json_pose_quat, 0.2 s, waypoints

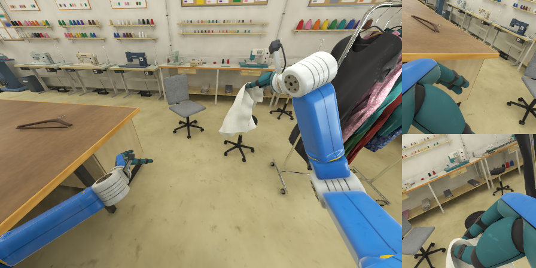R 650 -184 1252, 65 59 -48, 67 -74 0, 0, tips 17 41 123, 17 56 125, 6 45 63. L 562 272 968, 78 -38 -50, -44 -90 0, 96, tips 15 12 123, 21 -106 124, 4 -106 125. Base. Head 0 36. Camera 141 1 1403, 81 0 -59, 0 -100 0
{"right": {"position": [0.650, -0.184, 1.252], "rotation": [0.184, -0.804, -0.308, -0.474], "gripper": 0.000, "thumb": [0.017, 0.041, 0.123], "index": [0.017, 0.056, 0.125], "middle": [0.006, 0.045, 0.063]}, "left": {"position": [0.562, 0.272, 0.968], "rotation": [0.112, 0.845, -0.193, 0.486], "gripper": 0.096, "thumb": [0.015, 0.012, 0.123], "index": [0.021, -0.106, 0.124], "middle": [0.004, -0.106, 0.125]}, "base": [0.000, 0.000, 0.000], "head": [0.002, 0.630]}

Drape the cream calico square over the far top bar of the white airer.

{"right": {"position": [0.649, -0.184, 1.252], "thumb": [0.016, 0.053, 0.119], "index": [0.019, 0.040, 0.119]}, "left": {"position": [0.562, 0.273, 0.969]}, "base": [0.060, -0.001, 0.006]}
